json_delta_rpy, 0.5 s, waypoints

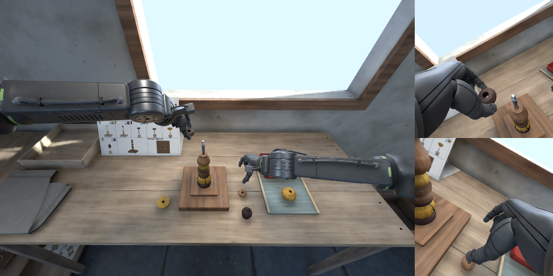R 505 -133 923, -1 30 -95, 100 5 1, 41, tips 13 3 105, 13 76 105, 5 37 62, -9 34 55, -18 33 50. L 526 56 1106, 2 -31 -95, -100 0 -2, 17, tips 13 -18 104, 13 -59 105, 5 -37 53, -8 -35 47, -18 -35 43. Base. Head 0 42. Camera 137 -2 1433, 74 0 -67, 0 -100 0

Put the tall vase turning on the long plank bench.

{"right": {"position": {"x": 12.6, "y": 40.6, "z": 82.4}, "rotation": {"roll": 11.3, "pitch": 0.7, "yaw": -0.1}, "thumb": {"thumb_x": 0.0, "thumb_y": -0.4, "thumb_z": -0.6}, "index": {"index_x": 0.0, "index_y": 0.2, "index_z": 0.0}, "middle": {"middle_x": -0.2, "middle_y": 0.2, "middle_z": -0.1}, "ring": {"ring_x": 0.0, "ring_y": 0.1, "ring_z": 0.8}, "little": {"little_x": 0.2, "little_y": 0.0, "little_z": 0.1}}, "left": {"position": {"x": 15.0, "y": 110.8, "z": -118.0}, "rotation": {"roll": 0.1, "pitch": 1.1, "yaw": 4.9}, "grip": 0.02, "thumb": {"thumb_x": 0.9, "thumb_y": -9.5, "thumb_z": -1.9}, "index": {"index_x": 1.2, "index_y": 9.7, "index_z": -2.0}, "middle": {"middle_x": 0.0, "middle_y": 0.0, "middle_z": -0.1}, "ring": {"ring_x": -0.1, "ring_y": 0.7, "ring_z": 0.8}, "little": {"little_x": 0.3, "little_y": 0.0, "little_z": -0.1}}, "base": {"forward": -0.1, "left": 0.2, "turn_left": 0.0}, "head": {"pan": -0.1, "tilt": 0.0}}
